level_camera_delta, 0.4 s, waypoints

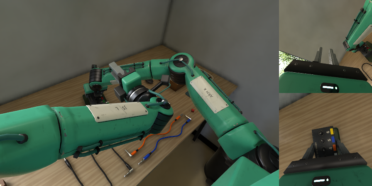R -175 674 708, -20 88 43, 89 -2 45, 72. L -42 319 453, -58 -4 81, 17 97 17, 24. Camera 735, 8 67 74, 99 -12 0

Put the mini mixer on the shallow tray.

R500531498500500501490 L500500500
